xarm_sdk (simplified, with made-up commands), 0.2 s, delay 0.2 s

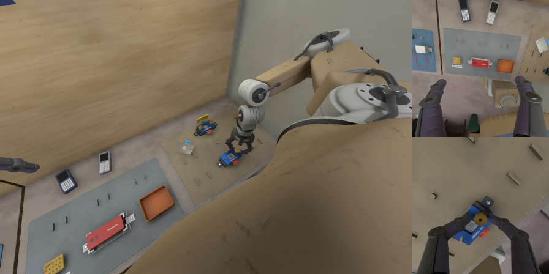R 212 -375 46, 0 0 -100, -89 -46 0, 32, tips 0 -25 146, 0 24 147. L 358 198 373, 0 0 -100, 0 -100 0, 126, tips 0 75 146, 0 -74 147. Base. Head -42 54. Camera 71 -50 606, 43 -39 -82, -67 -75 0
right.set_servo_cartesian([212.1, -375.1, 46.3, 179.8, -0.1, -62.7])
right.set_gripper_position(217)
right.move_thumb(0.0, -24.7, 146.1)
right.move_index(0.0, 24.1, 146.7)
left.set_servo_cartesian([358.1, 198.0, 372.6, -180.0, 0.1, 0.0])
left.set_gripper_position(850)
left.move_thumb(0.0, 74.6, 146.0)
left.move_index(0.0, -74.0, 146.6)
base.move(0.0, 0.0, 0.0)
head.move(-41.8, 54.5)

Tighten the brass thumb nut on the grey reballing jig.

right.set_servo_cartesian([211.8, -374.9, 46.0, 179.9, 0.0, -7.2])
right.set_gripper_position(172)
right.move_thumb(0.0, -19.7, 146.1)
right.move_index(0.0, 19.1, 146.7)
left.set_servo_cartesian([358.1, 197.7, 372.7, -179.9, 0.1, 0.0])
base.move(0.1, 0.1, 0.0)
head.move(-41.7, 54.5)
